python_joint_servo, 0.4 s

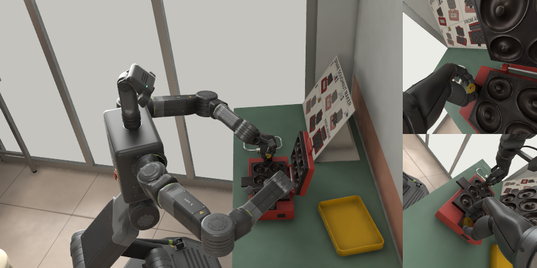R joints 105 73 -107 106 120 -57 -55, 424 -289 84, 0 0 -100, 24 97 0, 19, tips 16 30 124, 24 65 125, 6 64 125, -10 43 56, -22 42 51. L joints 82 1 -80 84 39 -110 104, 520 -51 84, 1 -1 -100, -86 -52 -1, 20, tips 16 -30 124, 24 -64 125, 6 -65 124, -10 -43 56, -22 -42 51. Torso joints 236. Base. Camera -35 -1360 1372, 17 76 -62, 94 -31 -12
right.servo_j([1.827, 1.279, -1.865, 1.847, 2.095, -0.997, -0.963])
right.gripper.move(0.019)
right.move_thumb(0.016, 0.030, 0.124)
right.move_index(0.024, 0.065, 0.125)
right.move_middle(0.006, 0.064, 0.125)
right.move_ring(-0.010, 0.043, 0.056)
right.move_little(-0.022, 0.042, 0.051)
left.servo_j([1.434, 0.011, -1.398, 1.474, 0.683, -1.913, 1.815])
left.gripper.move(0.020)
left.move_thumb(0.016, -0.030, 0.124)
left.move_index(0.024, -0.064, 0.125)
left.move_middle(0.006, -0.065, 0.124)
left.move_ring(-0.010, -0.043, 0.056)
left.move_little(-0.022, -0.042, 0.051)
torso.move(0.236)
base.move(0.000, 0.000, 0.000)

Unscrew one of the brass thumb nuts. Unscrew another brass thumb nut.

right.servo_j([1.795, 1.283, -1.818, 1.856, 2.080, -1.012, -0.942])
right.gripper.move(0.023)
right.move_thumb(0.016, 0.027, 0.124)
right.move_index(0.024, 0.066, 0.125)
right.move_middle(0.006, 0.066, 0.125)
right.move_ring(-0.010, 0.042, 0.056)
right.move_little(-0.021, 0.041, 0.051)
left.servo_j([1.513, 0.021, -1.480, 1.472, 0.793, -1.871, 1.863])
left.gripper.move(0.023)
left.move_thumb(0.017, -0.028, 0.123)
left.move_index(0.024, -0.067, 0.125)
left.move_middle(0.006, -0.067, 0.125)
left.move_ring(-0.010, -0.042, 0.056)
left.move_little(-0.022, -0.041, 0.051)
